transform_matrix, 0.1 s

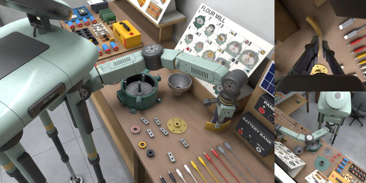R 451 -579 861, 0 0 -100, -90 -43 0, 10. Base. Camera -224 -598 1651, 59 38 -71, 53 -85 0
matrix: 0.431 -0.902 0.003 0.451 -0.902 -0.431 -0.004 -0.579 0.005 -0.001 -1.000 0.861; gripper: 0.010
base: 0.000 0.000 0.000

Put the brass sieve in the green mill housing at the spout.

matrix: 0.439 -0.899 0.003 0.451 -0.898 -0.439 -0.005 -0.576 0.006 -0.001 -1.000 0.880; gripper: 0.000
